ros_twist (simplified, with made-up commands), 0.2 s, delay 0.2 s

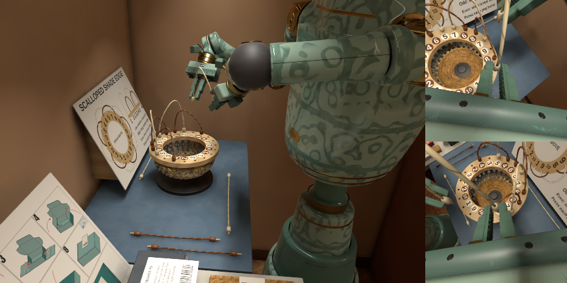R 374 -327 266, 41 57 -71, 82 -57 1, 11. L 323 -231 261, 35 -61 -71, -87 -49 -1, 12. Base. Camera 543 761 651, -19 -87 -46, -98 20 3

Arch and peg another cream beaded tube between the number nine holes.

right_twist: {linear: {x: -0.011, y: -0.023, z: -0.005}, angular: {x: 0.00, y: 0.00, z: 0.00}}
right_gripper: {position: 0.000}
left_twist: {linear: {x: -0.014, y: 0.025, z: -0.005}, angular: {x: 0.00, y: 0.00, z: 0.00}}
left_gripper: {position: 0.000}
cmd_vel: {linear: {x: 0.000, y: 0.000}, angular: {z: 0.00}}
